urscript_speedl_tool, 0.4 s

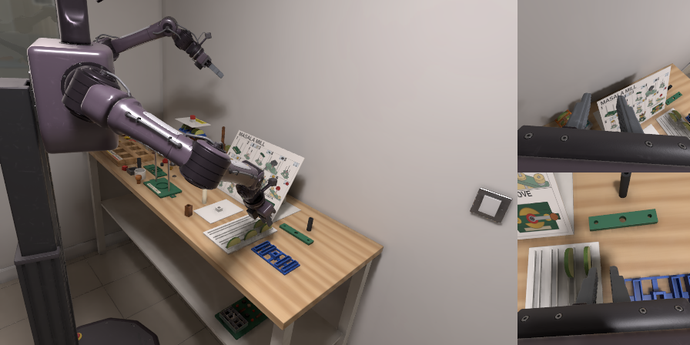R 98 639 1018, 40 84 37, 68 0 -73, 17. L -155 197 1510, 77 62 14, 19 0 -98, 37. Base. Camera 721, 4 40 92, 99 -10 0

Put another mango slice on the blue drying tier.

speedl(in_tool([0.049, -0.147, 0.050, 0.00, 0.20, 0.00]), a=5) # right
rq_move(215) # right
speedl(in_tool([-0.001, -0.001, -0.001, 0.00, 0.00, 0.00]), a=5) # left
rq_move(169) # left
set_base([0.000, 0.000, 0.000])
